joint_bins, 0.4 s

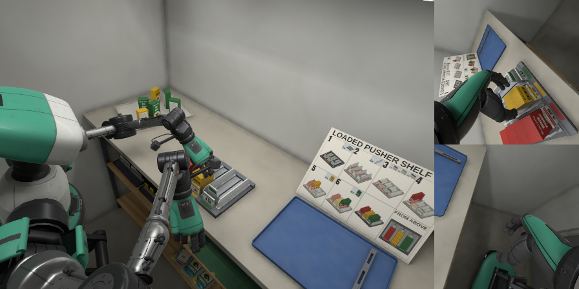R joints 149 50 -119 123 107 -108 156, 404 -220 165, 5 16 -99, -5 -99 -16, 51, tips 15 14 124, 24 80 126, 6 80 125, -10 40 66, -22 39 60. L joints 83 31 -54 105 65 -88 -15, 540 43 136, 28 25 -92, -34 93 15, 56, tips 15 -11 124, 24 -82 126, 6 -82 125, -10 -41 63, -22 -40 55. Torso joints 187. Base. Camera 256 -592 772, 38 70 -60, 90 -44 6

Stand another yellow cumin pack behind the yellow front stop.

128 128 128 128 128 128 128 136 128 128 128 128 128 128 128 128 128 128 128 128 128 128 128 137 124 133 123 134 120 127 146 128 127 128 128 128 128 128 128 128 128 129 129 128 128 130 128 128 128 128
